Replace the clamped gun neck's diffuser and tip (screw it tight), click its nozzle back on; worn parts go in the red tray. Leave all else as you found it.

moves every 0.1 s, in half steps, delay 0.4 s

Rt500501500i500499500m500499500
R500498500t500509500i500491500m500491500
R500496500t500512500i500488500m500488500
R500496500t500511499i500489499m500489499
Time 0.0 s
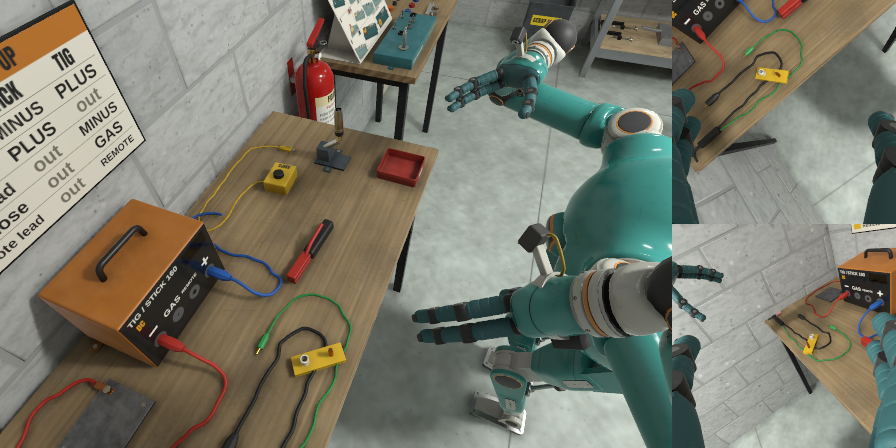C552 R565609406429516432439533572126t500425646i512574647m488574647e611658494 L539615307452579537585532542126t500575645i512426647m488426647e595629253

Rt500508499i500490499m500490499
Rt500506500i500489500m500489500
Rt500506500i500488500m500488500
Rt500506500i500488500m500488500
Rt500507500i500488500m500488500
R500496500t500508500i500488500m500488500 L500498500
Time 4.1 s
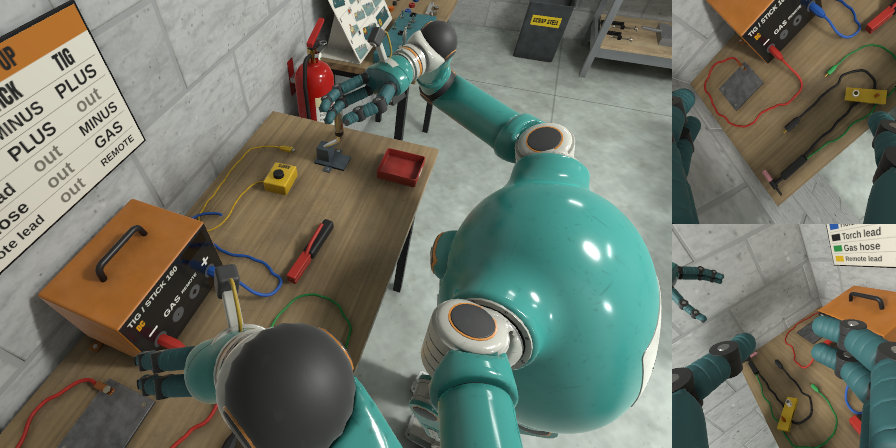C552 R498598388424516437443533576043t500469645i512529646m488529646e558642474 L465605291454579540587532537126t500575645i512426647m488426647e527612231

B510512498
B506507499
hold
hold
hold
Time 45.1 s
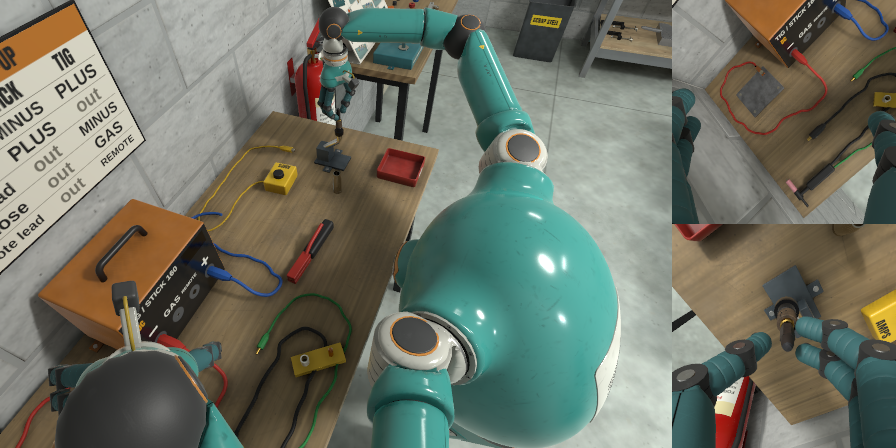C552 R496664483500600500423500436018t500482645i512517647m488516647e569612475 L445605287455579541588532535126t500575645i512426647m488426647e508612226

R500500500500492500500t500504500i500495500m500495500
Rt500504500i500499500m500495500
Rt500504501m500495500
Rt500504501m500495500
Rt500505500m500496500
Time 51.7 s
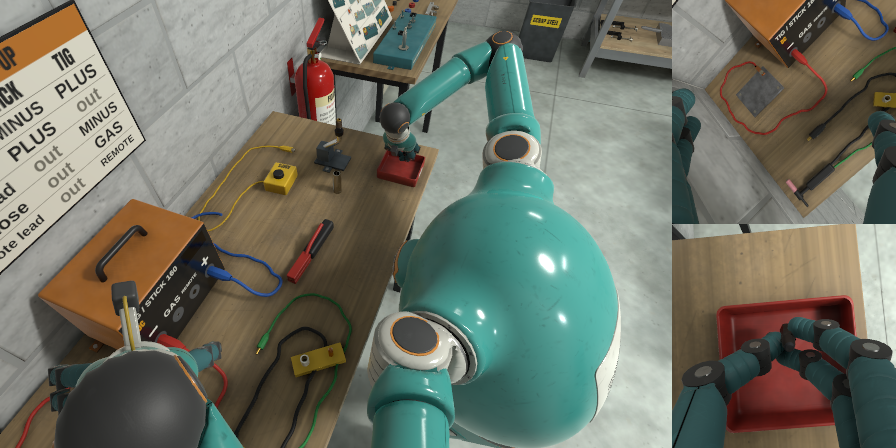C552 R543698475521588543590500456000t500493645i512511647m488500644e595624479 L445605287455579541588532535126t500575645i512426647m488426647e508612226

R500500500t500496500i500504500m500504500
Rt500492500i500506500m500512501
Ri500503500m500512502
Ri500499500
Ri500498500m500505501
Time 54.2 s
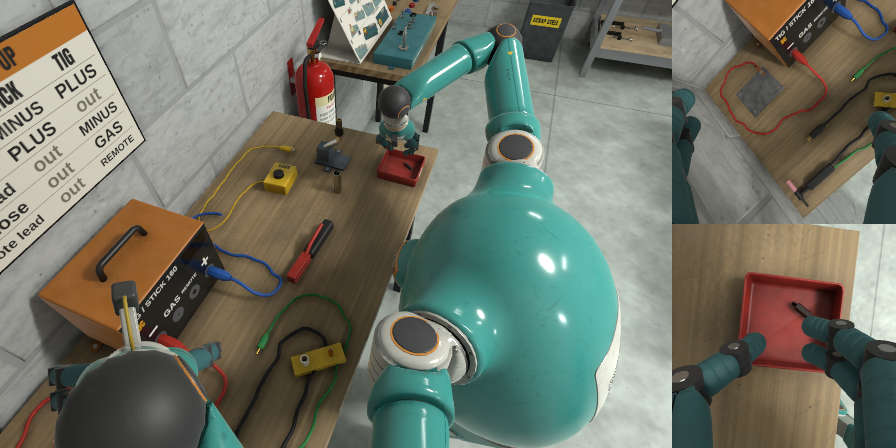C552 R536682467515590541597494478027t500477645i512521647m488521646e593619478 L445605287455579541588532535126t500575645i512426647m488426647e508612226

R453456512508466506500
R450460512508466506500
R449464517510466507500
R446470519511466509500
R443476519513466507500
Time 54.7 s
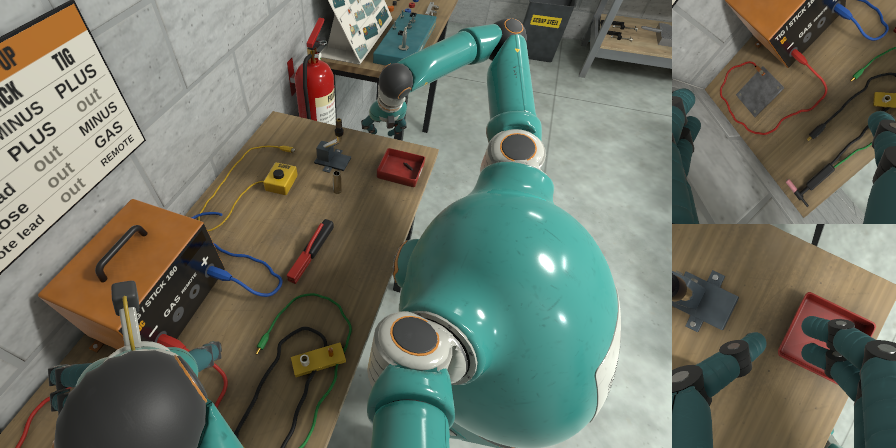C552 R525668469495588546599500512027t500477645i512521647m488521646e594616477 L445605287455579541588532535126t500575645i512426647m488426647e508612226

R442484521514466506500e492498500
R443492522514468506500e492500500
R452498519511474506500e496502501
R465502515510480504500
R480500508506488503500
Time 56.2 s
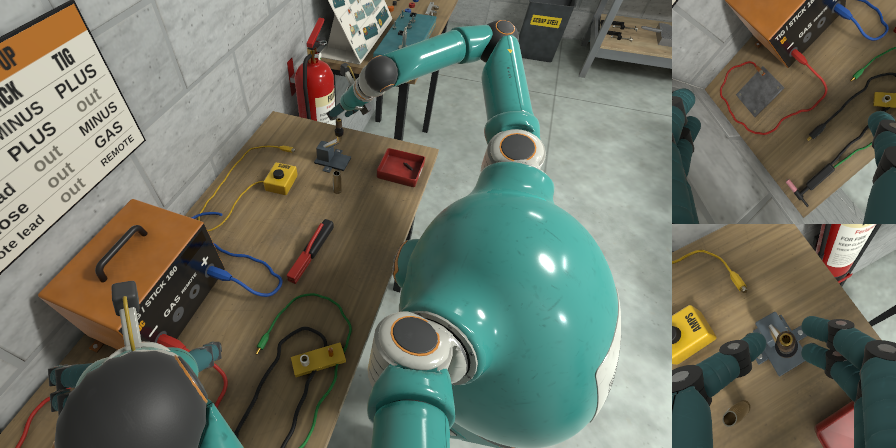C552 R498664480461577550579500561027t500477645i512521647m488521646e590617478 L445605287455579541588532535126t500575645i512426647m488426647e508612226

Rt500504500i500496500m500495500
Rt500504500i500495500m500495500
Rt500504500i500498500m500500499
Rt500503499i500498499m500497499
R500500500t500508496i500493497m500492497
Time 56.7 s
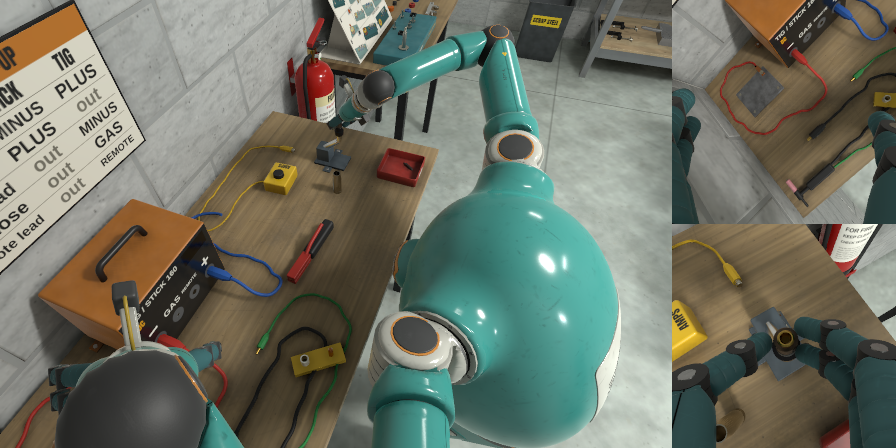C552 R497672481461577551579500561017t500482645i512516647m488516646e589620478 L445605287455579541588532535126t500575645i512426647m488426647e508612226

Rt500514493i500488495m500488495
Ri500488495m500488495
R500496500t500514494i500488495m500488495
R501482499m500488496
R501464499500502500500
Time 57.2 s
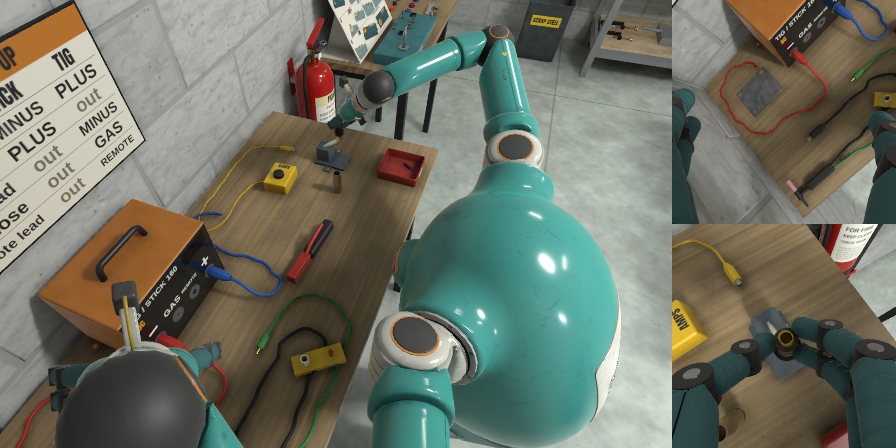C552 R497672481461577551579500561010t500486645i512514646m488514646e589620478 L445605287455579541588532535126t500575645i512426647m488426647e508612226

R507444499497510500500
R516436496494518500500
R537450492492526497500
R555472488489532497500
R565496486489534497500
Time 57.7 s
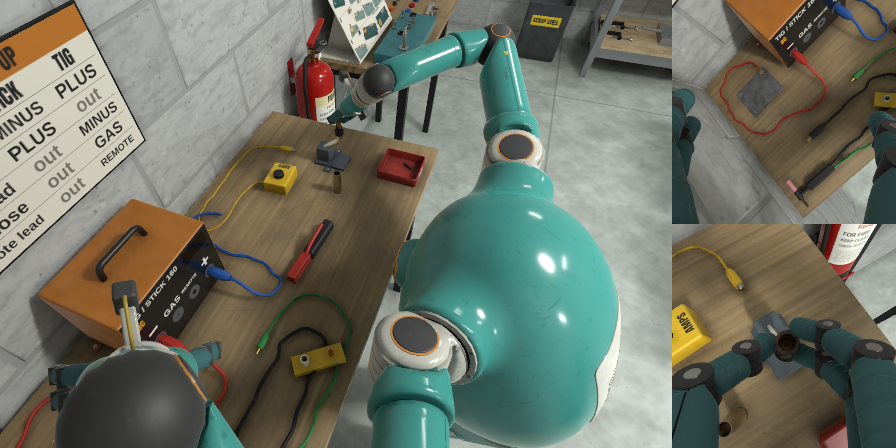C552 R497667481462577551580500560008t500487644i512512646m488513646e589619478 L445605287455579541588532535126t500575645i512426647m488426647e508612226

R565514486492534497500
R561530488492536497500
R555540488492536497500e510500499
R550548488494536497500e503502500
R545552489496536499500e499506501
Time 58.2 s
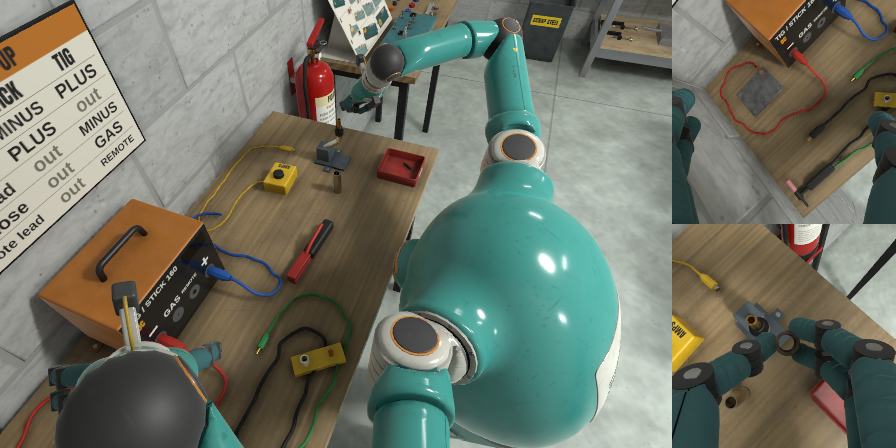C552 R508658478474582552591503540008t500487644i512512646m488513646e591616477 L445605287455579541588532535126t500575645i512426647m488426647e508612226

R544556490494536497500
R544554490497536497500
R543558489499536496500
R541556490499536496500
R541558490500536497500
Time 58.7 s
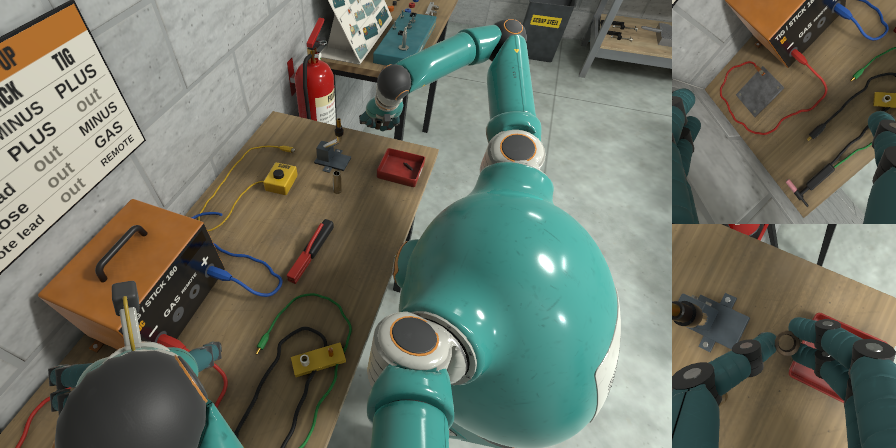C552 R524670474495585552600504504008t500487644i512512646m488513646e594617477 L445605287455579541588532535126t500575645i512426647m488426647e508612226

R538556490501536499500
R534548492501532499500
R528538495503524497500
R516522496501514499500
R504508499
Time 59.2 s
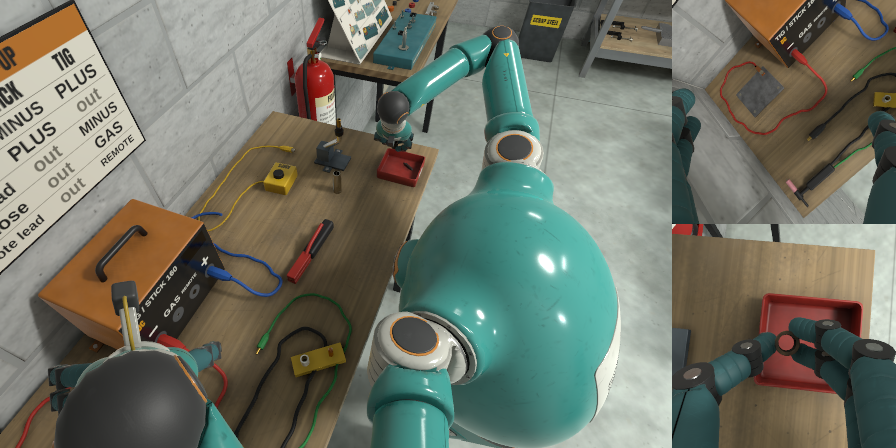C552 R536686471515586550596501471008t500487644i512512646m488513646e591621478 L445605287455579541588532535126t500575645i512426647m488426647e508612226

hold
R500500500
R500502500
R500516500
R500530500
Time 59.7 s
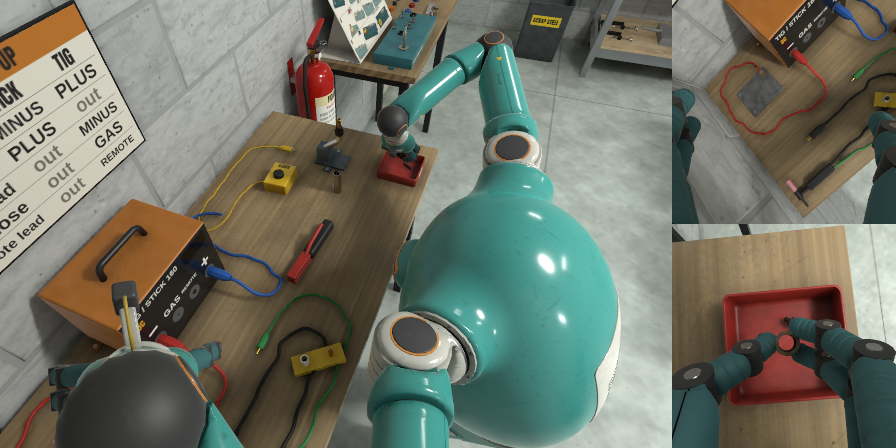C552 R541693470523585548590500456008t500487644i512512646m488513646e589625479 L445605287455579541588532535126t500575645i512426647m488426647e508612226

R500538500
R500536500t500510496i500493497m500490496
R500530500t500503499i500497499m500497499
R499522499t500499500i500501500m500501500
R501512499t500498500i500502500m500502500
R500504500t500497500i500503500m500503500
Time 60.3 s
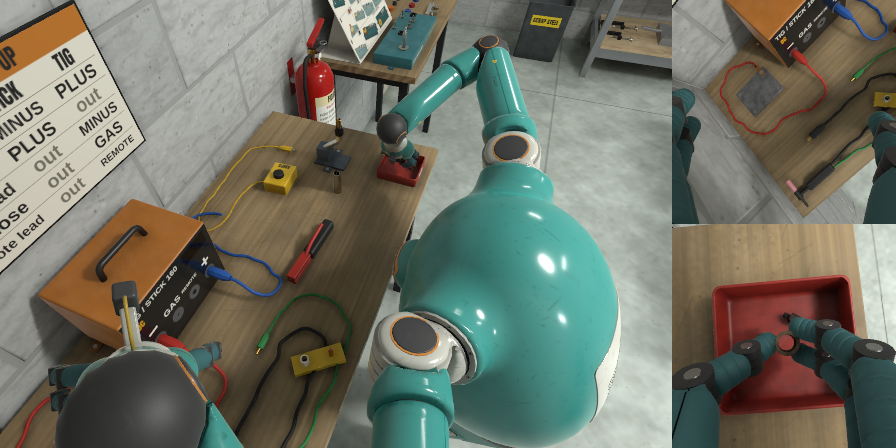C552 R541699470523585548590500456008t500487644i512512646m488513646e588627480 L445605287455579541588532535126t500575645i512426647m488426647e508612226

Ri500503500m500503500
Ri500503500m500503500
Rt500498500i500503500m500503500
Rt500498500
R500494497t500495501i500505501m500504500e494490497
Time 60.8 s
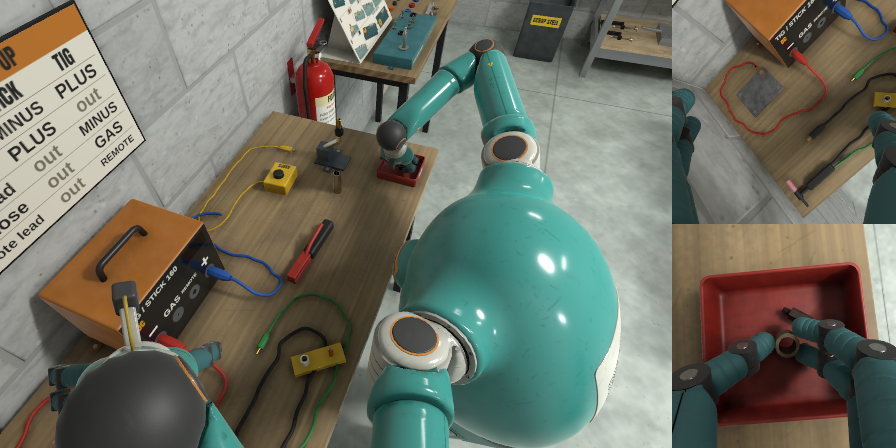C552 R541703470523585548590500456014t500484645i512515646m488516647e587629480 L445605287455579541588532535126t500575645i512426647m488426647e508612226

R492470486499498499500
R480444472496494499500
R471426456486478491500
R462416442475458486500
R457428425470448484500
R453448412470446484500
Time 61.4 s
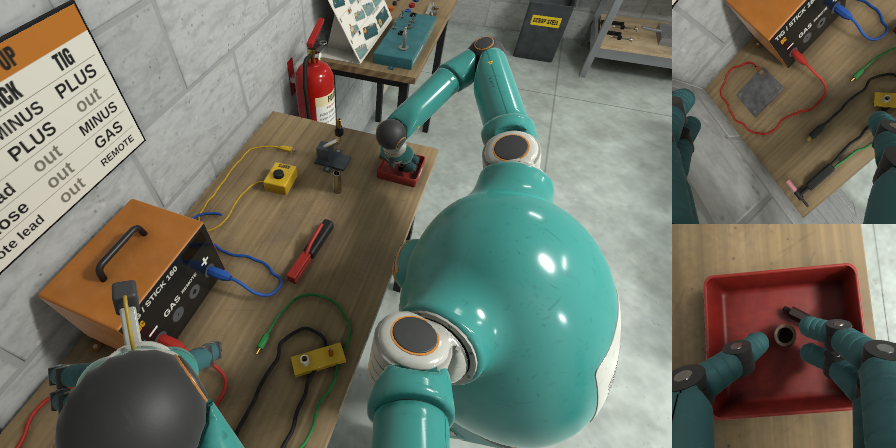C552 R540701469523585548590500457025t500479646i512520647m488521647e586627480 L445605287455579541588532535126t500575645i512426647m488426647e508612226

R448472402472446486500e421488488
R448486396473446490500e415492482
R448494394475446491500e408498475
R448496394477444491500e407500471
R448498394480444491500
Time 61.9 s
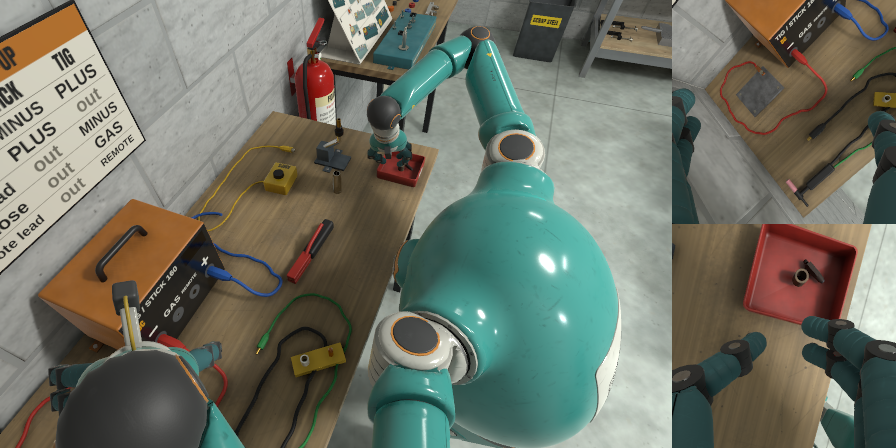C552 R530682451517592536599484494027t500478646i512521647m488522647e576621478 L445605287455579541588532535126t500575645i512426647m488426647e508612226

R448498394482444493500
R451498394483444494500
R453498392483442494500
R455498392484442496500
R457498388484442498500e426506430
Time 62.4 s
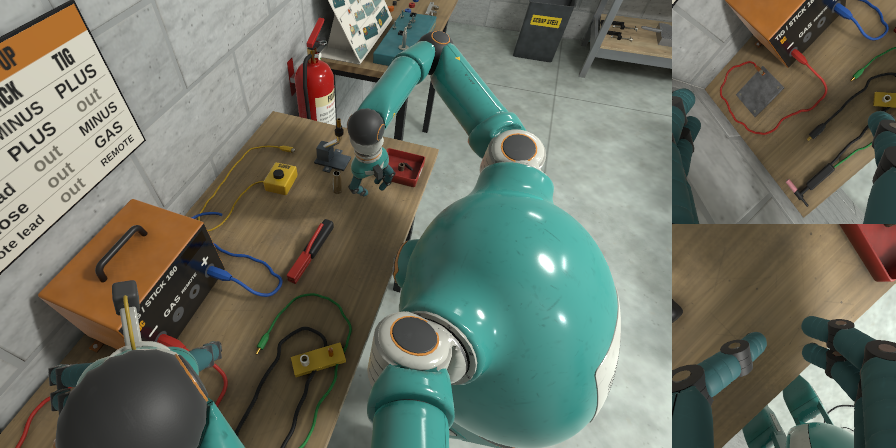C552 R516680425510597523588480543027t500478646i512521647m488522647e550620471 L445605287455579541588532535126t500575645i512426647m488426647e508612226

R460498388486442500500
R463498388486442500500
R463500388486440500500
R463498388487440501500
R464498387491442503500
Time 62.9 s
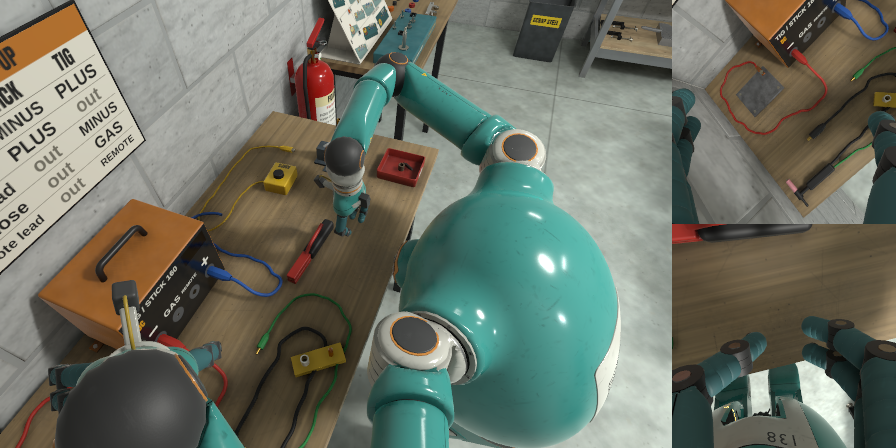C552 R502679393505599512547487587027t500478646i512521647m488522647e526623454 L445605287455579541588532535126t500575645i512426647m488426647e508612226

R463500385494442503500
R461506387496440501500
R460510391497442500500
R460514396497444500500
R461516404496448501500
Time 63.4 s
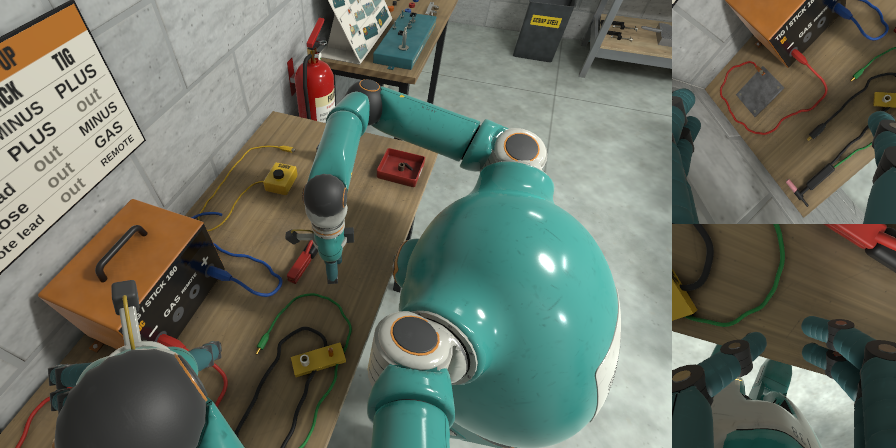C552 R491679362501600503494497600027t500478646i512521647m488522647e510626431 L445605287455579541588532535126t500575645i512426647m488426647e508612226

R471514428496462501500
R479510453499478501500
R487506479499490501500
hold
hold
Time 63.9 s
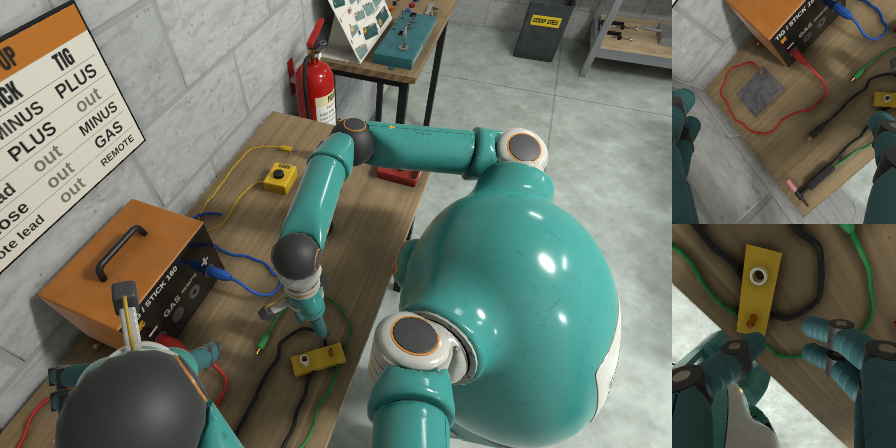C552 R480682333501600501444500583027t500478646i512521647m488522647e503629402 L445605287455579541588532535126t500575645i512426647m488426647e508612226

hold
R499526493
R497554486
R497570486
R499570493
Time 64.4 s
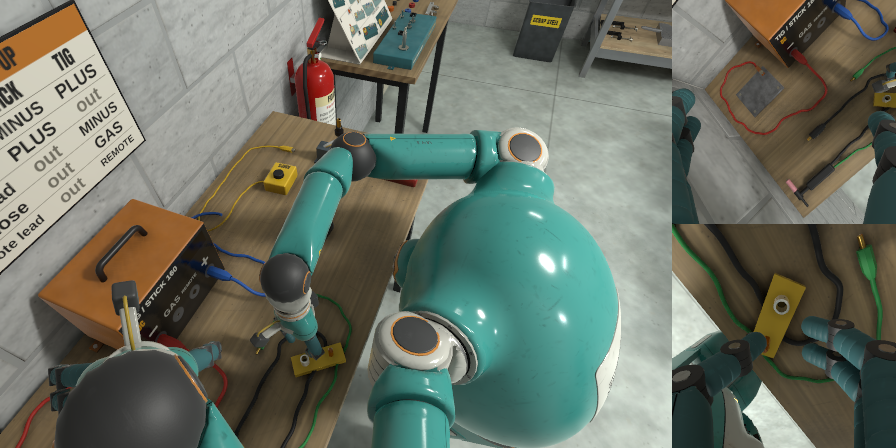C552 R477683326501600500435500576027t500478646i512521647m488522647e503630396 L445605287455579541588532535126t500575645i512426647m488426647e508612226

R500556497
R500536500
R500516500
R501504499
hold
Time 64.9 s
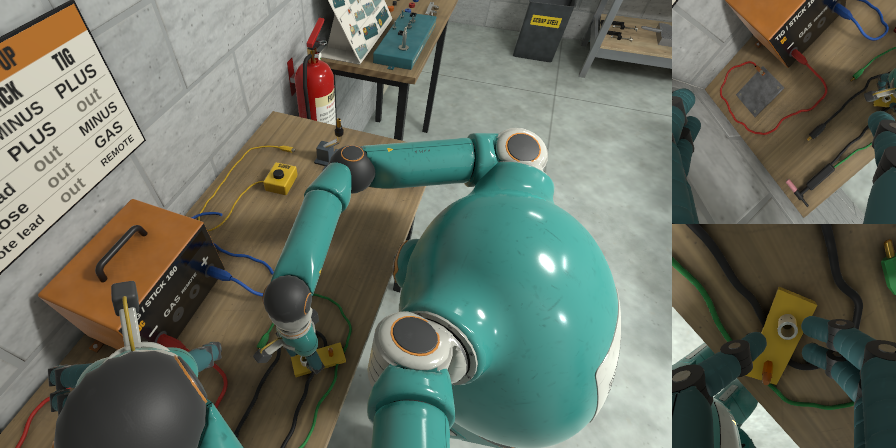C552 R476697324501600500435500576027t500478646i512521647m488522647e503637393 L445605287455579541588532535126t500575645i512426647m488426647e508612226

R500500500500498500500
hold
hold
Rt500505500i500495500m500496500
Rt500506500i500494500m500495500
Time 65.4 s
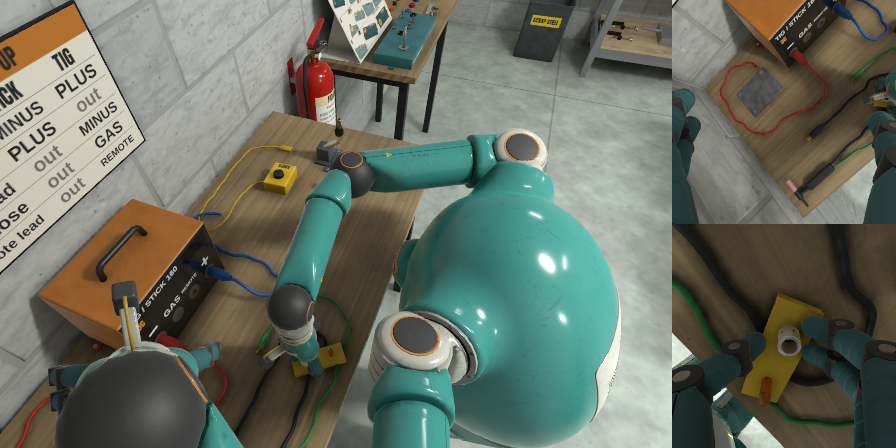C552 R476701324500600500435500576027t500478646i512521647m488522647e503639393 L445605287455579541588532535126t500575645i512426647m488426647e508612226

Rt500506500i500494500m500495500
Rt500506500i500494500m500495500
Rt500506500i500494500m500495500
Rt500506500i500494500m500495500
Rt500501500i500494500m500499500
Rt500504498i500497499m500497499
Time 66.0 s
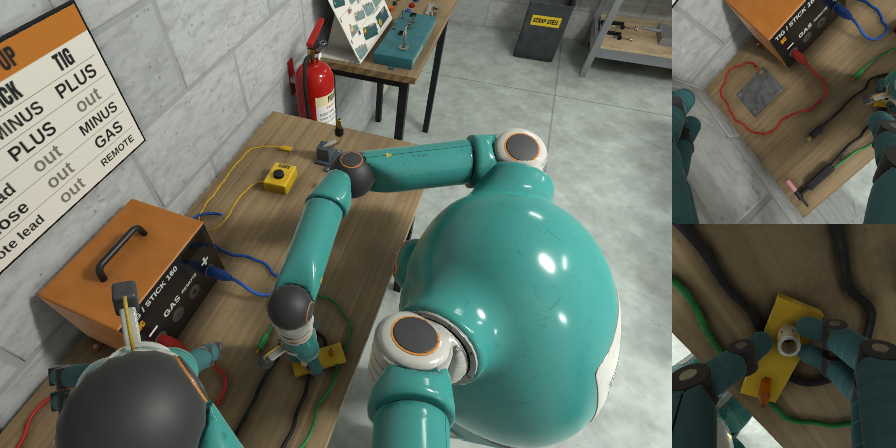C552 R476701324500600500435500576017t500483646i512516647m488518647e503639393 L445605287455579541588532535126t500575645i512426647m488426647e508612226

Rt500510495i500493497m500492497
Rt500513494i500493496m500491496
R500498500
R500486500i500492497m500490497
R501470501t500511496i500492497
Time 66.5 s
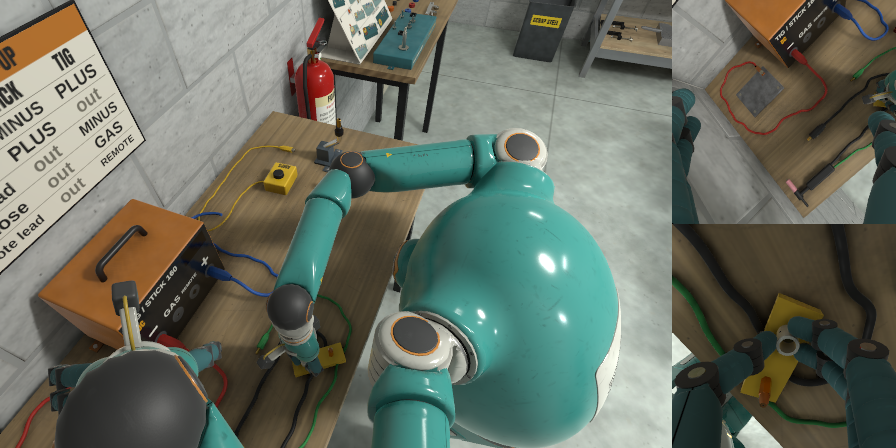C552 R476701324500600500435500576009t500486646i512511648m488515647e503639393 L445605287455579541588532535126t500575645i512426647m488426647e508612226

R500446506500504500500
R501428516500510500500
R504428544500516500500
R508438574500520500500
R508452593500522500500t500511495m500489496
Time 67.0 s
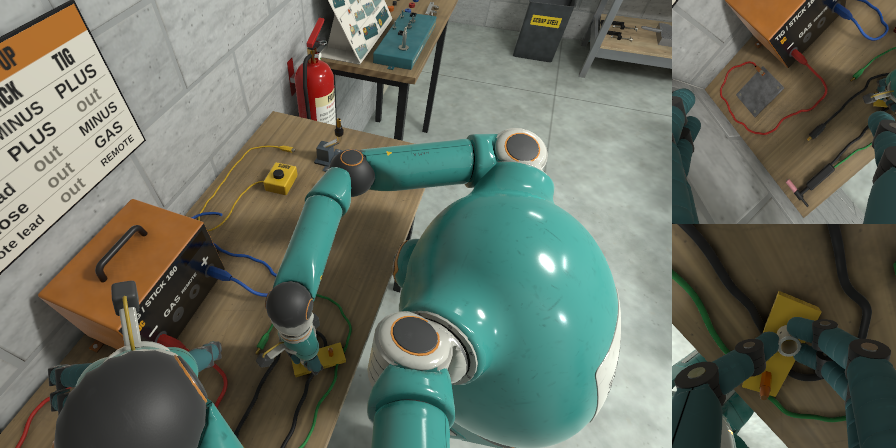C552 R476699324500600500435500576007t500489645i512510647m488514647e503638393 L445605287455579541588532535126t500575645i512426647m488426647e508612226

R511462599500524500500t500513494i500491496m500488495
R511468602501524499500t500514493i500489495m500487494
R511470602501524499500t500515493m500486494
R509470600501522499500
R511470602501522499500
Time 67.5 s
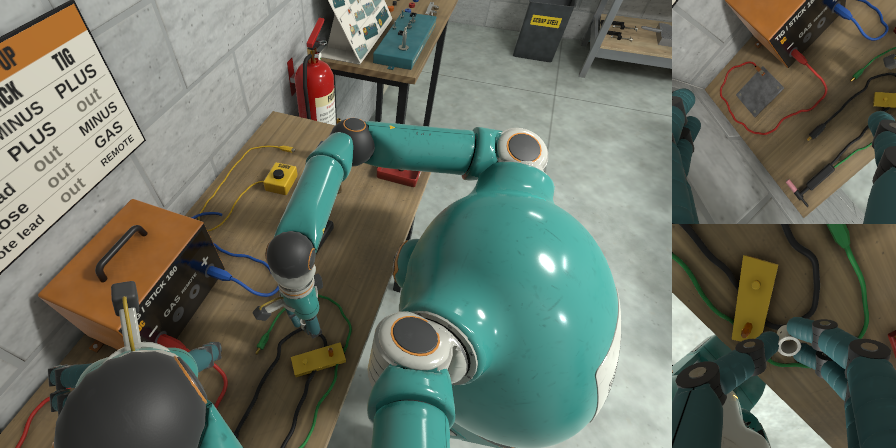C552 R478681338499600499447500585007t500489646i512510647m488514647e504628408 L445605287455579541588532535126t500575645i512426647m488426647e508612226

R511470599501524499500
R511470599501524499500
R511470602501524499500
R511470602500522500500
R511470602500522500500e565466568
